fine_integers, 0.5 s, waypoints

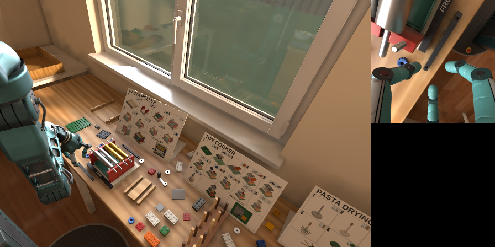R 244 249 74, 0 0 -100, -100 2 0, 49, tips 0 -33 153, 29 17 153, -28 16 152. Base. Camera 33 -530 918, 63 44 -64, 64 -77 10
24406,24899,7436,21945,-22424,40,4896,0,-3266,15259,2866,1654,15290,-2822,1630,15239,0,0,0

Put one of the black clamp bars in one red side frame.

24408,24947,6263,21947,-22426,-24,4419,0,-2866,15259,2466,1455,15290,-2522,1429,15239,-2,0,0
